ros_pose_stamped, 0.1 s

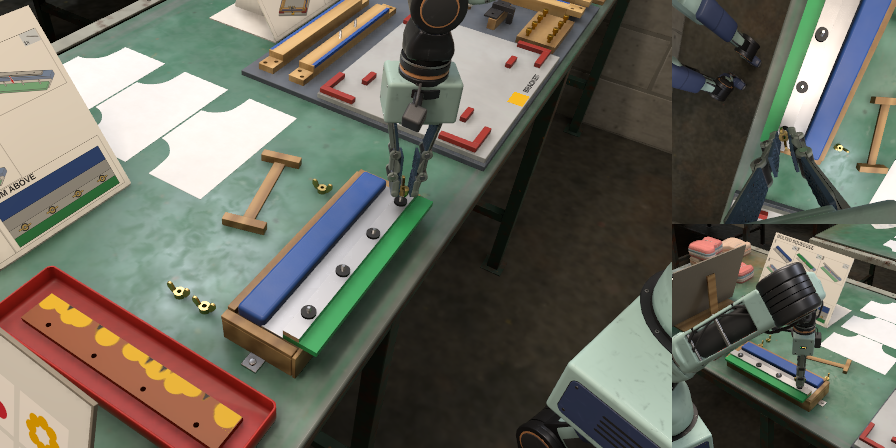R 450 15 926, -1 0 -100, 61 79 0, 15. Base. Camera 12 571 1520, 51 -49 -70, -65 -75 5
pose: {position: {x: 0.4502, y: 0.0155, z: 0.9264}, orientation: {x: -0.323, y: -0.946, z: 0.000, w: 0.003}}
gripper: {position: 0.0148}
base: {forward: 0.0000, left: 0.0000, turn_left: 0.000}

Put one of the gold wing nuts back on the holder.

pose: {position: {x: 0.4515, y: 0.0161, z: 0.9254}, orientation: {x: -0.324, y: -0.946, z: 0.000, w: 0.003}}
gripper: {position: 0.0000}
base: {forward: 0.0000, left: 0.0001, turn_left: 0.000}
